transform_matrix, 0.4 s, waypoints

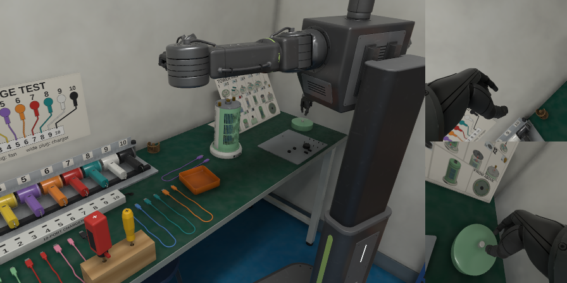R 578 -414 884, 0 0 -100, 95 -31 -1, 16, tips 13 20 105, 13 59 106, 6 37 62, -8 34 56, -18 33 50. L 487 386 1230, 42 4 -91, -90 -8 -42, 23, tips 13 -15 104, 13 -64 105, 6 -37 62, -8 -33 55, -18 -33 50. Base. Camera -588 836 1582, 76 -45 -48, -50 -87 2
right matrix: 0.307 0.952 -0.005 0.578 0.952 -0.307 0.002 -0.414 0.000 -0.005 -1.000 0.884; gripper: 0.016; thumb: 0.013 0.020 0.105; index: 0.013 0.059 0.106; middle: 0.006 0.037 0.062; ring: -0.008 0.034 0.056; little: -0.018 0.033 0.050
left matrix: 0.087 -0.903 0.420 0.487 -0.996 -0.077 0.040 0.386 -0.004 -0.422 -0.907 1.230; gripper: 0.023; thumb: 0.013 -0.015 0.104; index: 0.013 -0.064 0.105; middle: 0.006 -0.037 0.062; ring: -0.008 -0.033 0.055; little: -0.018 -0.033 0.050
base: 0.000 0.000 0.000

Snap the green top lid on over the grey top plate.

right matrix: 0.307 0.952 -0.005 0.574 0.952 -0.307 0.002 -0.411 0.001 -0.005 -1.000 0.885; index: 0.012 0.059 0.105; middle: 0.005 0.037 0.062; little: -0.018 0.033 0.049
left matrix: 0.079 -0.905 0.417 0.487 -0.997 -0.069 0.038 0.386 -0.006 -0.419 -0.908 1.230; thumb: 0.012 -0.015 0.104; little: -0.017 -0.032 0.049
base: 0.000 0.000 0.001
